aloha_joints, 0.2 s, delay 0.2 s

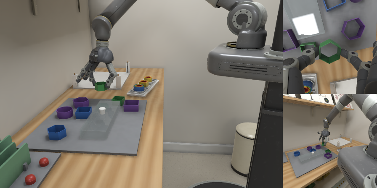R joints 11 50 26 90 -35 48 5, 673 113 124, 5 11 -99, 99 10 6, 50, tips 0 -38 175, 30 110 168, 0 35 178, -30 112 168. Torso joints 842. Camera -11 1010 472, 43 -83 -35, -89 -46 -1
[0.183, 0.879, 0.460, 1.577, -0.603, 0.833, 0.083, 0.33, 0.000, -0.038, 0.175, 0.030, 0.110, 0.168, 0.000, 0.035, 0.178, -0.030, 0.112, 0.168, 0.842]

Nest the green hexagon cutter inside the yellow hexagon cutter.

[0.364, 0.849, 0.464, 1.642, -0.584, 0.818, -0.091, 0.23, 0.000, -0.034, 0.175, 0.030, 0.110, 0.169, 0.000, 0.030, 0.177, -0.030, 0.116, 0.165, 0.842]
